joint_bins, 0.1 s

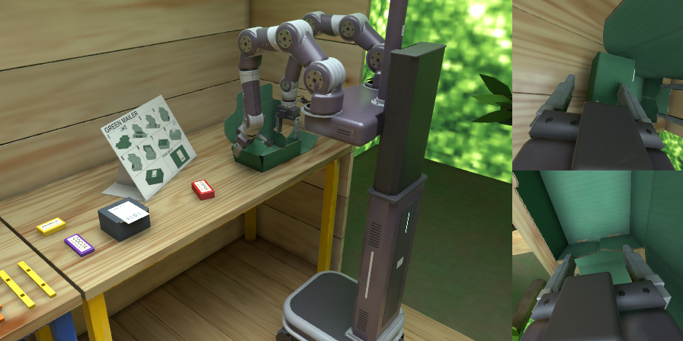R joints -7 54 25 86 0 16 -83, 452 -142 85, -1 0 -100, 100 -1 -1, 90. L joints 4 48 43 97 -30 -47 32, 461 133 100, 56 -33 -76, -1 -92 40, 82. Torso joints 848. Base. Camera -703 1339 826, 60 -66 -45, -74 -67 1

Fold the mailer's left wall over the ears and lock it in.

128 128 128 128 128 128 128 244 121 130 129 126 135 127 129 186 128 128 128 128
